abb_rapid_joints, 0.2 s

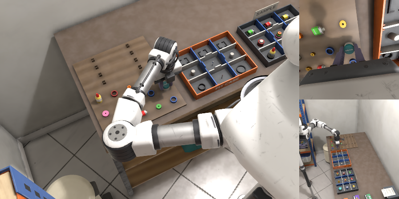R joints -60 83 100 125 -79 -86 -52, 625 -23 30, 0 0 -100, -25 -97 0, 29. Torso joints 655. Base. Camera 122 418 1085, 41 -29 -87, -65 -76 -5
MoveAbsJ [-60.0,83.0,99.8,125.2,-78.6,-86.2,-51.9], vmax, fine, tool0;
g_MoveTo 29.3;
Set_torso [654.6];
Set_base [0.0,0.0,0.0];

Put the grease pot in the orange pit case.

MoveAbsJ [-59.9,83.5,99.5,125.3,-79.2,-86.2,-52.0], vmax, fine, tool0;
g_MoveTo 0.1;
Set_base [-0.2,0.0,0.0];
